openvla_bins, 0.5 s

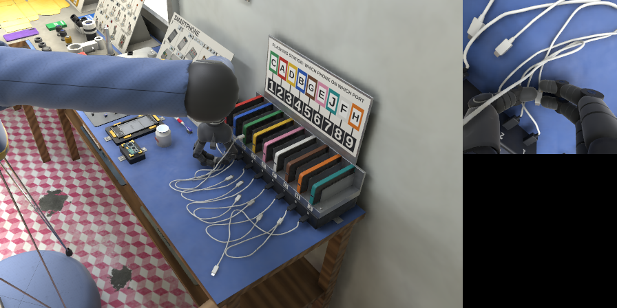R -57 28 1481, -3 73 68, -99 -9 5, 3, tips 0 -16 158, 15 8 160, -15 12 160. Base. Camera 1001, 1 -75 -66

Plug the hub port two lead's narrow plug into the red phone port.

112 115 124 128 131 129 0 128 128 128 128 128 128 128 128 128 128 128 128
